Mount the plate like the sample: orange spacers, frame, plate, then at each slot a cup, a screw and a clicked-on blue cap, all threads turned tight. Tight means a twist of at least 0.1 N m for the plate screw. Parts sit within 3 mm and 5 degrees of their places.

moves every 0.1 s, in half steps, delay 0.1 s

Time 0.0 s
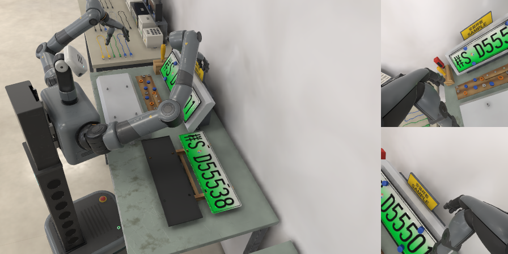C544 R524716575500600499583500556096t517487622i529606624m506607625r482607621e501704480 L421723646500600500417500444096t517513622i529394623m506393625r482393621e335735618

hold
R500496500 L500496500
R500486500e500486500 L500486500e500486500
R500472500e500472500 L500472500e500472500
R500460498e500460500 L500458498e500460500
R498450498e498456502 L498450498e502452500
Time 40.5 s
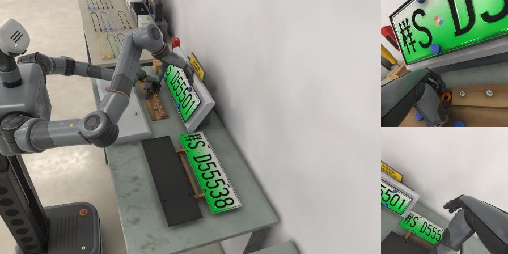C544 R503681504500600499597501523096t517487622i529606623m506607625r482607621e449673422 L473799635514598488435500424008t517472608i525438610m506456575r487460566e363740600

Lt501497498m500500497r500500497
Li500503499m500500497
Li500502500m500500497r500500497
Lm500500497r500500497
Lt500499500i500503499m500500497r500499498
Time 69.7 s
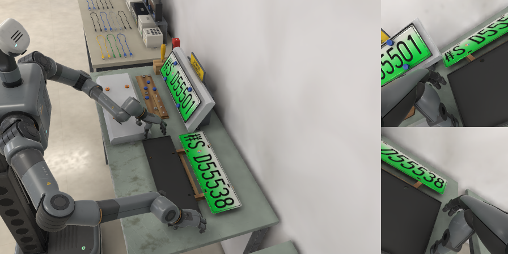C544 R525792412498600509598500520080t517498624i528595625m506595625r483595621e422712374 L483792539504600493410500455080t516502624i528405625m506405625r483405621e384749584

R493504516 L505504486
R493500516 L505498484
R495498512i500499500 L505498486
R497498512t502509501i500494501m500497500 Lt502500500
Rt502517501i499490501m500495500 Lt503500500
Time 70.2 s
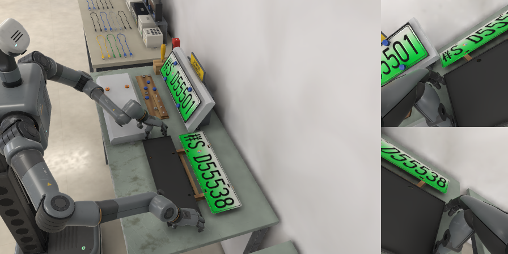C544 R523794414498600508598500520080t515499624i528595625m506595625r483595621e422713374 L484793537503600493411500455080t514501623i528405625m506405625r483405621e385750582

Rt503520501i499488501m500494500 Lt504500500
Rt502511500i500493501m500497500 Lt505501500
Rt501500500i500499500m500501500
Rt501493500i500502500m500503500 Lt507501501
Rt501491500i500503500m500503500
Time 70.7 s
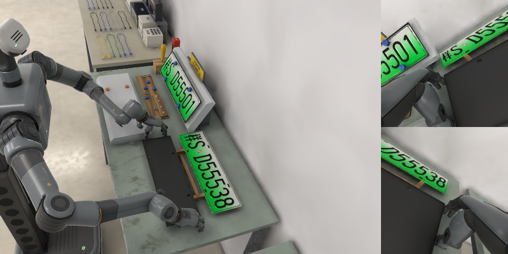C544 R523793414499600508598500519058t516515625i527588626m506591625r483595621e422713374 L484793537504600493411500455080t514502623i528405625m506405625r483405621e386750582

Rt501491500i500503500m500502500 Lt508500501
Rt501491499i500503499m500502500 L501498490i500500499
R497496514502498500500i500503499 L501494490t508500500
R497490514502500500500t502494499 L503488490498500498500
R495486514m500501500 L503484490t508499500
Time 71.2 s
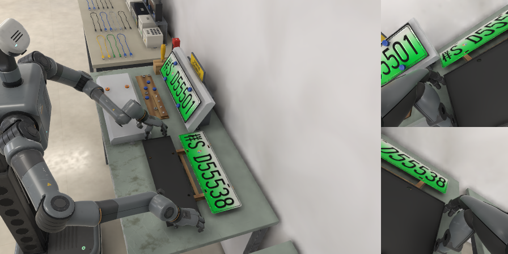C544 R523793414498600508598500518071t514506624i528592625m506594625r483595621e422713374 L484792537503600493410500456080t515502624i528406624m506405625r483405621e385750582

R495484514t503495500i500502500 L501482490t509499500
R495482514 L501478490
R497478514t503495500 L503476490i500500501
R497482514 L503480490t509500501
R497486514 L501486490t510500501i500500501
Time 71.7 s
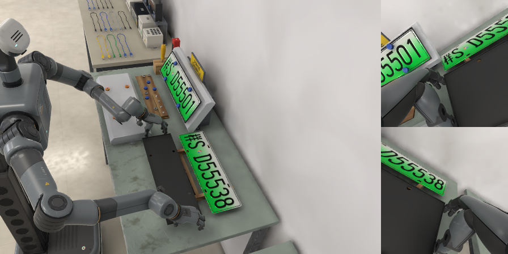C544 R523789414499600508598500518073t514504624i528592625m506595625r483595621e421711373 L484788537504600493410500456080t515501623i528405625m506405625r483405621e386749583

L501490490
hold
hold
L503494490498498500500t510500500
Li500499499
hold
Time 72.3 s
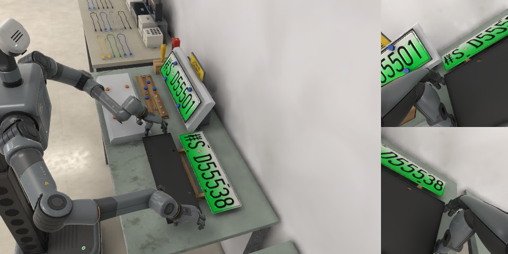C544 R523788414498600508598500518073t514504624i528593625m506595625r483595621e421710373 L484787537504600493410500456080t516502624i528405625m506405625r483405621e386748583

hold
Lt511499501
R497500516 L503498490
R499508516502498500500 L505506490
R501516516502500500500 L507514490498500498500t511500500
R499520516 L505516490
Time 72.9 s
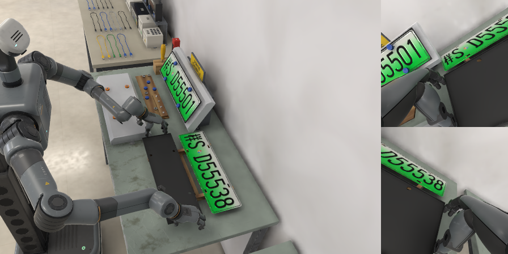C544 R524789414498600508598500517073t514504624i528593625m506595625r483595621e422711373 L484789537503600493410500456080t516502624i528405624m506405625r483405621e386749583

R497518514 L503512488
R497514514 L501510488t511500500
R495510514 L501508488
R495510514 L501508490
R497508514 L503506490i500500501
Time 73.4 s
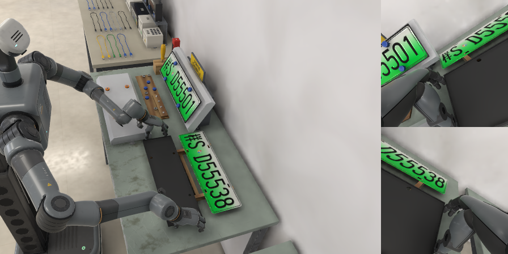C544 R524793414499600508599500517073t513504624i528593625m506595625r483595621e422714374 L484793537504600493410500456080t517502624i528405624m506405625r483405621e386750582

R497506514
hold
hold
R500504508 L500502496
R502504500 L496500504t510499500i500499499
R502502492 L495500510
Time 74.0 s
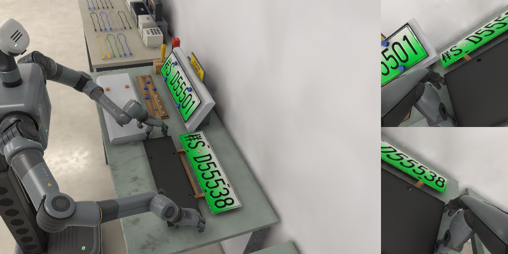C544 R524794414499600508599500517074t513503624i528593625m506595625r483595621e422714375 L484793538504600493410500457081t518502624i528405625m506405625r483405621e385750582

R503498488e500488498 L495498514t506499500i500500499
R505486488 L495484512t505500500e497490512
R504472492t501497500i500502500m500501500 L498472508
R500468496 L498470504t492500500
R498474500 L498476502
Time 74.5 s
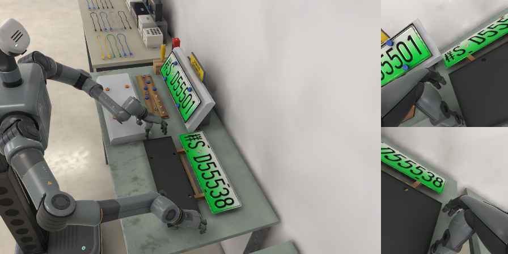C544 R525791411498600509598500518078t517500624i528594625m506595625r483595621e423711374 L483790540504600492410501456080t528502624i528405624m506405625r483405621e384748585

R500486500 L500484500t491500500
hold
R500500500
hold
hold
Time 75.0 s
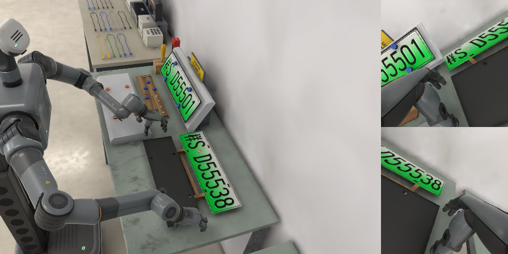C544 R525788411499600509598500518081t517498624i528595625m506595625r483595621e422710374 L483787540504600492410501456080t517502624i528405624m506405625r483405621e384748585

hold
R498514498 L502514498
R496526496500498500500 L504528494500502500500
R494530498 L504530492
R494522502 L505524490500502500500
R492512508 L505514486
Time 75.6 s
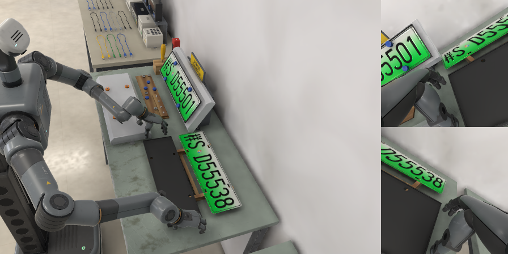C544 R524792411498600509598500519081t517498624i528595625m506595625r483595621e422711374 L484791540504600492410500457080t517502624i528405624m506405625r483405621e384749584

R493504514 L505504484
R495500514 L505498486
R497500514 L503498488
R497500512500498500500 L503498488i500500501
hold
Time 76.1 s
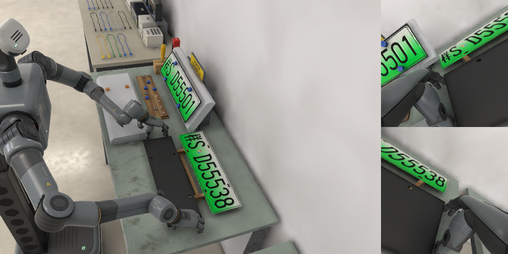C544 R523793413498600508598500518081t515498624i528595625m506595625r483595621e422713374 L485793537504600493410500457080t515501623i528405624m506405625r483405621e386750582

Rt504500500 Lt504501500
Rt504500499i500499499
Lt505501500i500501500
Rt505500499
Lt506501500
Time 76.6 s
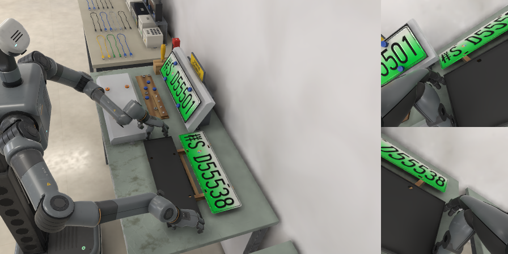C544 R523794412498600508598500518080t515499623i528595624m506595625r483595621e422713374 L485793537504600493410500456080t514502623i528405625m506405625r483405621e386750581

hold
Rt505499501
Rt506499501i500499501 Lt506500501
Lt507500501
R500500500500500500500 L500500500500500500500
Rt506500501 Li500500499
Rt506500501 Lt506500500
hold
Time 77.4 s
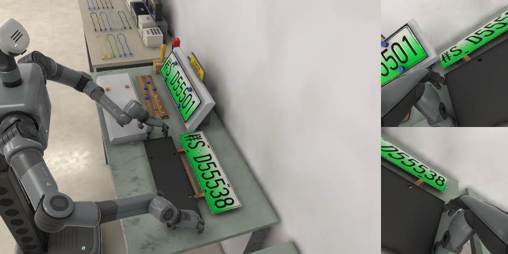C544 R523794412499600507598500519080t517498623i528595625m506595625r483595621e422713374 L485793537504600493410501457080t517502624i528406625m506405625r483405621e386750582

Li500499500
R500500506 L500498494
R497500510502500500500t504500500 L503498490498500500500
R497500514 L503498488
R497500516 L503498486
R497500516504500500500 L503498484496500498500
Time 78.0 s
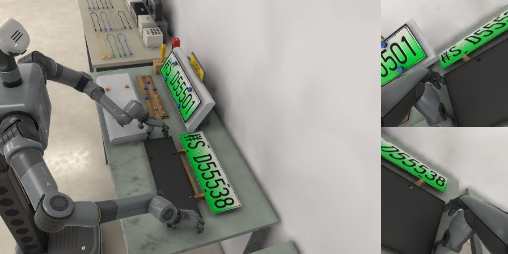C544 R523794412498600507598500519080t516498624i528595625m506595625r483595621e422712374 L485793537503600493410500457080t516502624i528405624m506405625r483405621e386750581

R497500516504500500500 Li500501501
hold
Lt507501500
Lt508501500
Rt507500500
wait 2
Lt509500501
R497498518t508499500i500500499 L501496486498500500500
R497492518502500500500 L501490486
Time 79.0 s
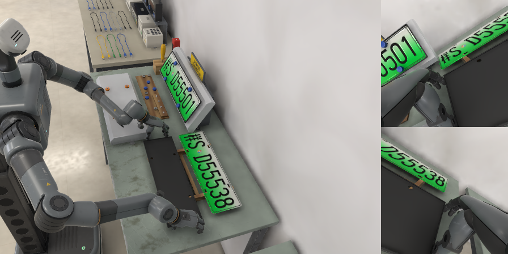C544 R523794412498600508598500519080t516499623i528595625m506595625r483595621e422713374 L486793537504600493410501457080t515502623i528405625m506405625r483405621e386750581

R497488518 L503486484t510500500i500501499
R497484518 L503482484t504499500i500500499
R497482518t509499500 L501480484t502494501i500502500m500502500
R497478518i500500501 L501476486t502494501i500503501
R497478518i500501501 L501478486t503496501i500503501m500501500
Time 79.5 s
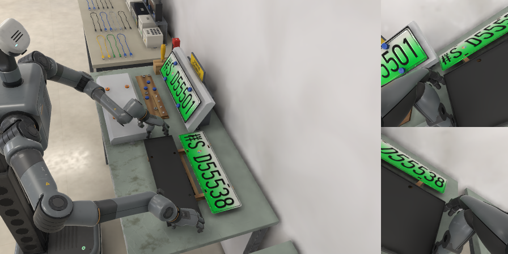C544 R523791412498600507598500518080t516498623i528595624m506595625r483595621e421711373 L486791537504600493410500457079t514500624i528404624m506405625r483405621e387750581

R499482518 L501482486t504499500
R499488518 L503486486t504500500i500503500m500499500
Rt509499501 L503490484498502498500t504501500
hold
L501494484
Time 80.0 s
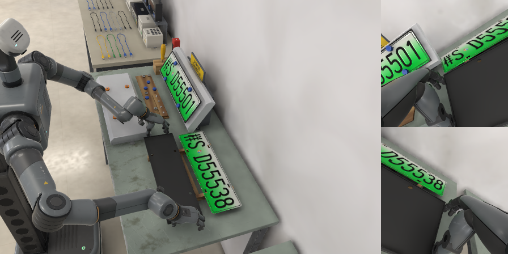C544 R523788413499600508598500518080t516498623i528595625m506595625r483595621e421710373 L486787537504600493410500456077t513499624i528404624m506406625r483405621e387749581

Lt505501500i500502501
Lm500499500
Rt510500500
R497498516
hold
R497492516i500501499 L501488484
R497478518t510500500 L501476484498502500500
R497460520 L501460486498500500500
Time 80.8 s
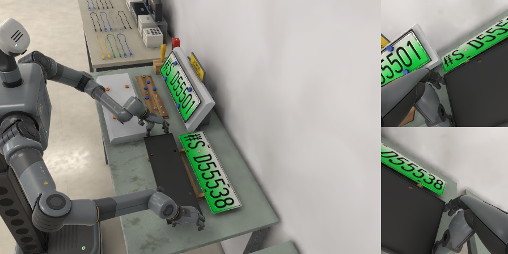C544 R523788412498600507598500518080t516498624i528595625m506595625r483595621e421709372 L486787537504600493411500455078t512500623i528404625m506405625r483405621e387749581

R492446526 L496444492
R486442537 L490440503
R477446555 L481446521e488482527
R468460570t510499500 L472460538e472482538
R463478582 L465478550e456486539
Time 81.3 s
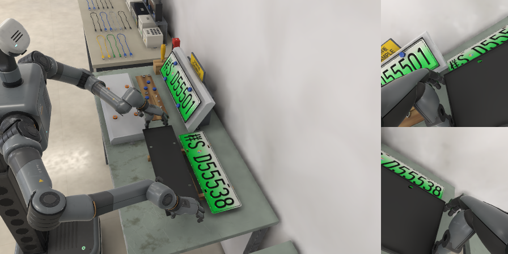C544 R520776416498600507598500518080t516499624i528595624m506595625r483595621e419703371 L484775540504600493411500454078t511499623i528404625m506405625r483405621e387746585

R459490588 L461492556e446490539
R459496590 L460498558498502500500e440488538
R459498590t511499500i500500501 L461498556
R457498588 L461498556
R455498587 L460498558496502498500
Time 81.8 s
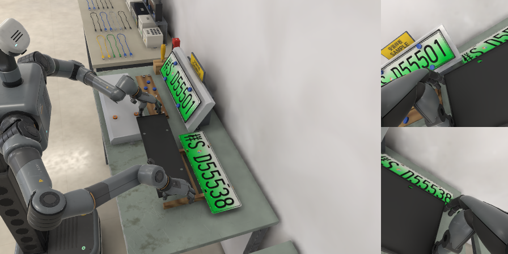C544 R512773433498600507598500519080t516498623i528595624m506595625r483595621e419705371 L474773557504600493411500454078t511499623i528404625m506405625r483405621e372742596

R455498589i500501500 L460498558
R457498590t511500500e523522519 L460498558498502500500
R457498588504498500500e523524521 L463498556
R457496588i500501499 L463498556
R455498587 L460498558
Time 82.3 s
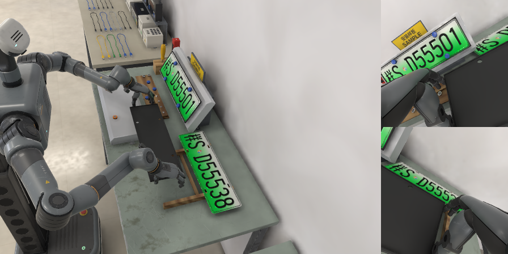C544 R501774454499600507598500519080t516498623i528595625m506595625r483595621e423710374 L463773578504600493412500453078t511499623i528404625m506405625r483405621e354735603

R455498587t511500500 L460500558
R455496587 L462500558498502498500e445458511
R455496587 L462498558
R455498587 L462498558498500500500
R455498587e533532552 L463498556
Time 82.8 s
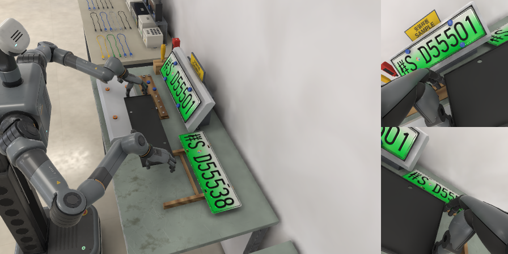C544 R491774474499600508598500520080t516498623i528595625m506595625r483595621e429719382 L452773597504600493412500453078t511499623i528404625m506405625r483405621e338724607

R455496587t512500501i500501500 L462500558
R453496587 L462500558
R453496585 L462498558
R453496585 L462498558
R455496585e526524570 L462498558
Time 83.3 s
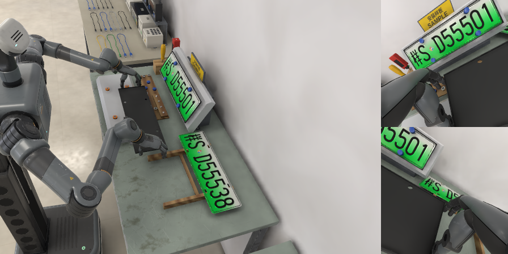C544 R481774493499600508598500520080t516498624i528595625m506595625r483595621e436727395 L441773616504600492412500453078t511499623i528404625m506405625r483405621e327717606

R455496585i500501500e526520574 L462498558
R455496585502500500500t512500500e522520575 L464500558
R453498585e516522575 L464500558500500498500
R453496585504500500500e513518579 L464498558
R453498583i500501500e509516581 L464500558
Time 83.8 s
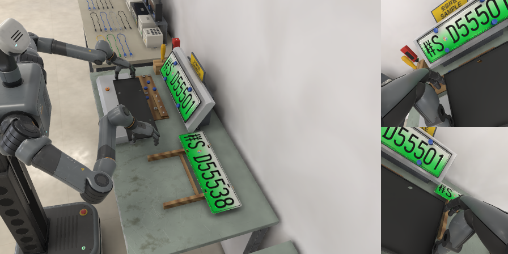C544 R472775511499600507598500520080t516498624i528595625m506595625r483595621e442733413 L432774633504600492412500452078t511499623i528404625m506405625r483405621e320713604

R455496583e505512582 L464500558
R455502581e501510580 L467504556
R459508576 L471510550
R464516562502500500500 L478518537
R473522546 L485526523
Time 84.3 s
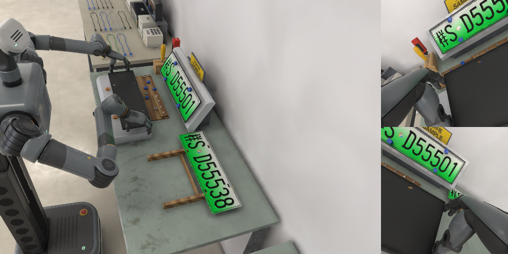C544 R461777531499600508598500521080t516498624i528595625m506595625r483595621e443736431 L420775653505600492412500452078t510499623i528404625m506405625r483405621e318712604

R480524533t513500500 L494526508
R487518521 L500520496
R491510513 L505512488
hold
hold
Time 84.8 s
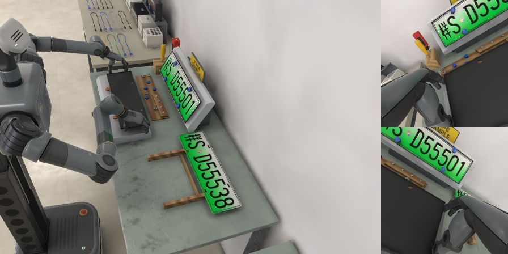C544 R458782536499600507598500521080t517499624i528595625m506595625r483595621e441738436 L417781658505600493412500452078t511499623i528404625m506405625r483405621e319714604

hold
L507500486498502500500
Rt512499500
Rt512499499i500500499
hold
hold
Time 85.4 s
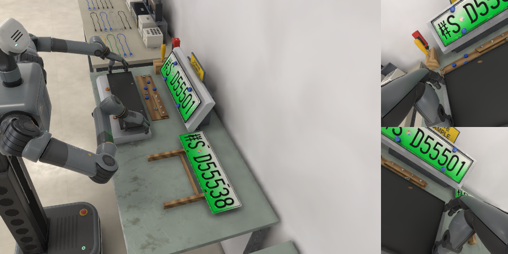C544 R458783536499600507598500521080t517498623i528595625m506595625r483595621e441738436 L417782658504600492412500452078t510499623i528404625m506405625r483405621e320714604

R481498511504500500500i500501500 L493500482500500500500
R469502510 L481504477500498498500
R464504506 L473506474498498498500
R462504506t513500501 L475506474
R471504508 L485506477
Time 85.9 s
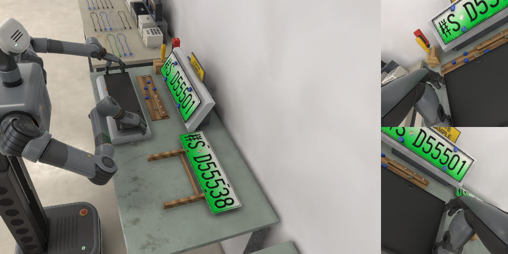C544 R454784535499600508598499522080t517498623i528595624m506595625r483595621e440740436 L412783657505600493413501450078t509499623i528404625m506405625r483405621e315715602

R481502511t513500501 L497508482
R489502513 L505506484
R491504513 L507506484
R491502513i500501501 L507506484
R491500513504500500500 L507504484
